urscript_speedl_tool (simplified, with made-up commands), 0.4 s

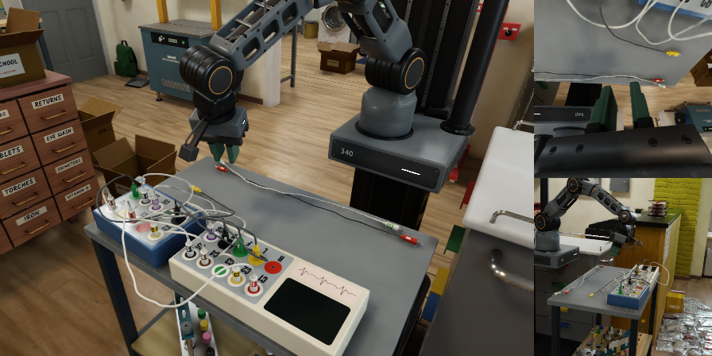R -81 346 653, 8 95 30, -96 0 27, 21. Base. Camera 1372, 0 53 85, 100 -1 0

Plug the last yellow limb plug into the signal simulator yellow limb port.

speedl(in_tool([-0.051, 0.104, 0.055, -0.23, -0.38, -0.54]), a=5)
rq_move(197)
set_base([0.000, 0.000, 0.000])
